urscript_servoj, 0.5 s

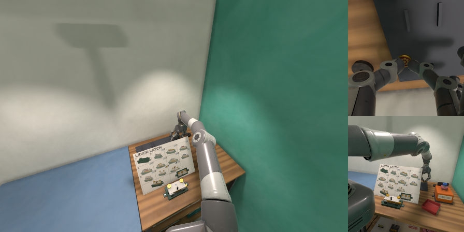R joints 16 79 40 37 -63 75 -106, 866 -47 83, 16 1 -99, -6 100 0, 4, tips 0 -15 176, 30 95 176, 0 13 179, -30 95 176. Torso joints 818. Base. Camera 28 143 906, 82 -13 -56, -15 -99 0
servoj([0.2716, 1.3823, 0.6962, 0.6414, -1.1002, 1.3057, -1.8501])
rq_move(248)
set_thumb([0.000, -0.015, 0.176])
set_index([0.030, 0.095, 0.176])
set_middle([0.000, 0.013, 0.179])
set_ring([-0.030, 0.095, 0.176])
set_torso([0.818])
set_base([0.000, 0.000, 0.0000])

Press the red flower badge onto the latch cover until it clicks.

servoj([0.4272, 1.1433, 0.7122, 0.9670, -1.0518, 1.3151, -1.3171])
rq_move(255)
set_thumb([0.000, -0.003, 0.171])
set_middle([0.000, -0.008, 0.170])
set_base([0.000, 0.000, -0.0003])
